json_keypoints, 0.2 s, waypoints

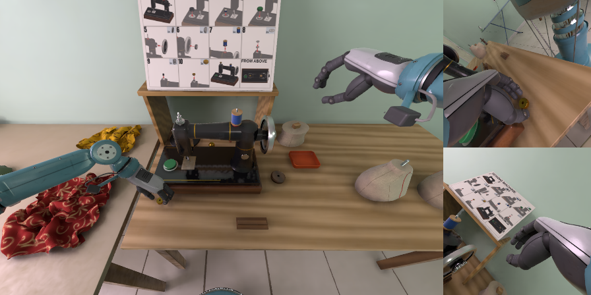R 532 -236 367, 55 18 -81, 77 25 58, 22, tips 15 28 124, 23 65 126, 7 65 125. L 441 216 25, 0 0 -100, 18 98 0, 35, tips 15 -22 124, 24 -72 125, 6 -72 125. Base. Head 0 46. Camera 184 0 539, 70 0 -72, 0 -100 0
{"right": {"points": [466.1, -257.7, 465.3, 516.0, -241.3, 355.4, 548.4, -230.7, 379.6], "thumb": [15.0, 28.3, 123.9], "index": [23.4, 65.3, 125.6], "middle": [6.7, 65.0, 125.4]}, "left": {"points": [441.1, 215.9, 145.1, 445.4, 243.5, 25.2, 435.7, 189.2, 25.1], "thumb": [15.2, -22.0, 124.1], "index": [24.0, -72.1, 125.4], "middle": [6.5, -72.0, 125.1]}, "base": [0.0, 0.0, 0.000], "head": [0.001, 0.799]}

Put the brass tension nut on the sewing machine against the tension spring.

{"right": {"points": [466.2, -257.7, 465.2, 516.1, -241.3, 355.3, 548.5, -230.7, 379.6], "index": [23.4, 65.4, 125.6], "middle": [6.6, 65.1, 125.3]}, "left": {"points": [441.0, 215.9, 136.1, 445.5, 243.5, 16.2, 435.7, 189.2, 16.1], "thumb": [15.3, -21.8, 124.1], "middle": [6.4, -72.0, 125.0]}, "base": [0.0, -0.2, 0.000]}
